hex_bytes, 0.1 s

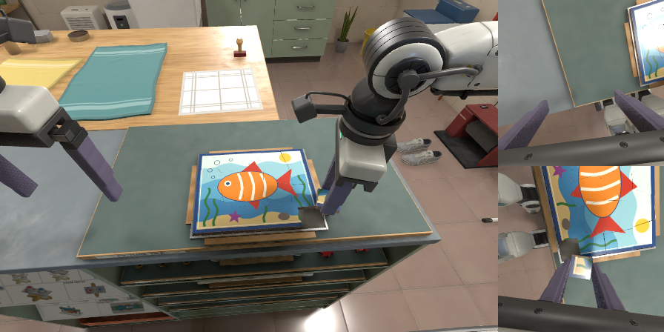R 151 368 230, 0 100 0, 24 0 97, 41. L -276 294 198, -1 100 1, 100 1 -5, 128. Base. Head -5 50. Camera 436, 0 77 64, 100 0 0

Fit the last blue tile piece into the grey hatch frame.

8547A481C7FF7FF6E6B287C66F77C7800800800000800800800800800
